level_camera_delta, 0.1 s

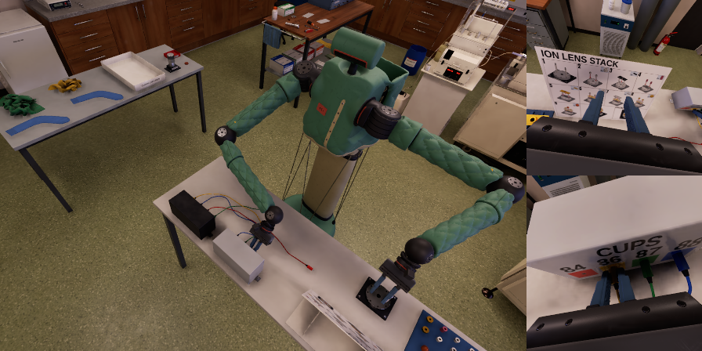R 44 1277 632, -45 74 -51, -75 0 66, 14. L 482 993 337, -55 67 -50, -67 0 74, 36. Base. Camera 1326, 6 75 66, 100 -8 0

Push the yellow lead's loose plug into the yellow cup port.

R501500501500500500486 L501499501500500500500
